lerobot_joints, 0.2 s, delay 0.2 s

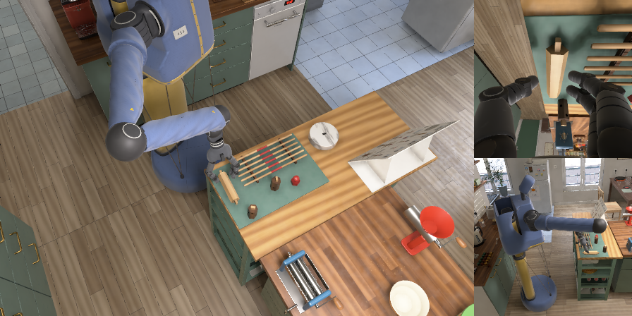R joints 103 47 -130 133 -70 -36 111, 605 -324 971, 36 -19 -91, 47 88 0, 54, tips 0 -39 176, 15 37 178, -15 37 178. Torso joints 842. Base. Camera 1072 -910 2419, -29 42 -86, 80 60 3
{"j1.pos": 102.8, "j2.pos": 47.2, "j3.pos": -129.7, "j4.pos": 132.6, "j5.pos": -69.9, "j6.pos": -36.0, "j7.pos": 110.6, "grip.pos": 35, "thumb_x.pos": 0.0, "thumb_y.pos": -38.9, "thumb_z.pos": 176.5, "index_x.pos": 15.2, "index_y.pos": 37.2, "index_z.pos": 177.8, "middle_x.pos": -15.2, "middle_y.pos": 37.2, "middle_z.pos": 177.8, "t1.pos": 841.8, "forward.pos": 0.0, "left.pos": 0.0, "turn_left.pos": 0.0}

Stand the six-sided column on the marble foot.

{"j1.pos": 96.7, "j2.pos": 48.9, "j3.pos": -126.0, "j4.pos": 128.8, "j5.pos": -68.7, "j6.pos": -38.8, "j7.pos": 104.7, "grip.pos": 35, "thumb_x.pos": 0.0, "thumb_y.pos": -39.1, "thumb_z.pos": 176.5, "index_x.pos": 15.2, "index_y.pos": 37.4, "index_z.pos": 177.9, "middle_x.pos": -15.2, "middle_y.pos": 37.4, "middle_z.pos": 177.9, "t1.pos": 843.6, "forward.pos": -0.1, "left.pos": 0.0, "turn_left.pos": 0.0}
